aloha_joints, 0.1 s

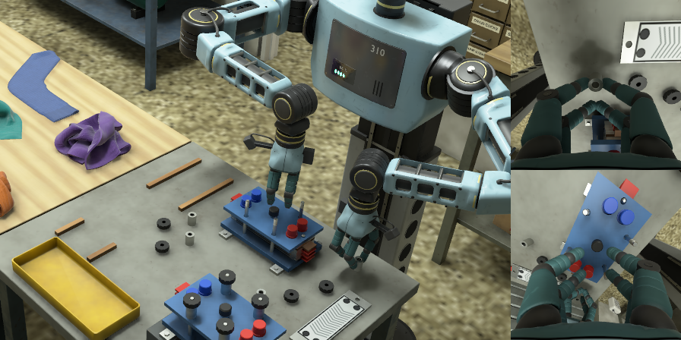R joints 90 13 -93 101 -91 87 57, 387 32 134, 0 0 -100, -85 -52 0, 29, tips 19 -23 131, 19 22 131, -19 23 131, -19 -23 131. L joints 63 64 -83 131 -110 85 66, 344 201 50, -1 0 -100, 100 -2 -1, 13, tips 18 14 130, 19 -15 130, -19 -6 127, -19 6 127. Torso joints 743. Base. Camera 1442 819 1125, -63 -52 -58, -68 73 9
[1.094, 1.110, -1.440, 2.285, -1.920, 1.483, 1.153, 0.12, 0.018, 0.014, 0.130, 0.019, -0.015, 0.130, -0.019, -0.006, 0.127, -0.019, 0.006, 0.127, 1.576, 0.231, -1.624, 1.764, -1.583, 1.520, 0.988, 0.26, 0.019, -0.023, 0.131, 0.019, 0.022, 0.131, -0.019, 0.023, 0.131, -0.019, -0.023, 0.131, 0.743, 0.000, 0.000, 0.000]

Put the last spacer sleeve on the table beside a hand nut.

[1.045, 1.091, -1.475, 2.246, -1.992, 1.438, 1.171, 0.00, 0.018, 0.006, 0.127, 0.019, 0.000, 0.125, -0.019, 0.001, 0.124, -0.019, 0.000, 0.125, 1.544, 0.219, -1.652, 1.772, -1.612, 1.487, 0.970, 0.26, 0.019, -0.023, 0.131, 0.019, 0.023, 0.131, -0.019, 0.022, 0.131, -0.019, -0.022, 0.131, 0.743, 0.000, 0.000, 0.000]
